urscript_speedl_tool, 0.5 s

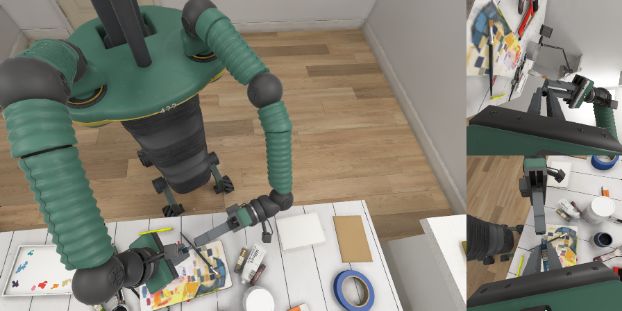R -112 670 50, 33 92 22, 56 -1 -83, 16. L -67 681 79, -89 0 -46, 5 -99 -11, 14. Base. Camera 1590, 3 89 45, 100 -3 0

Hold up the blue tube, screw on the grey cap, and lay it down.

speedl(in_tool([0.005, 0.001, 0.002, 0.01, -0.01, -0.01]), a=5) # right
rq_move(222) # right
speedl(in_tool([0.002, 0.000, 0.004, 0.00, 0.00, 0.00]), a=5) # left
rq_move(230) # left
set_base([0.000, 0.000, 0.000])
